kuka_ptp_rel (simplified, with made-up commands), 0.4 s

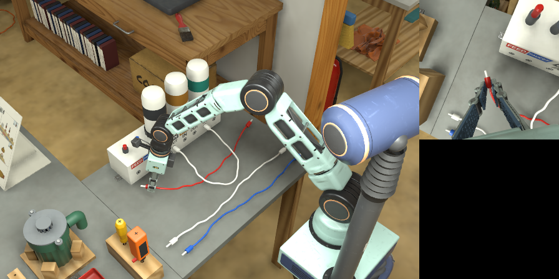R joints -11 43 13 92 -9 35 -12, 586 222 93, 17 13 -98, 62 -79 0, 14. Torso joints 367. Base. Camera -287 819 1422, 49 -48 -73, -71 -71 0

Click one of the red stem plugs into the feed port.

PTP_REL {A1 -4.06, A2 2.17, A3 -7.02, A4 -2.08, A5 2.16, A6 -1.34, A7 13.58}
GRIP(0.0)
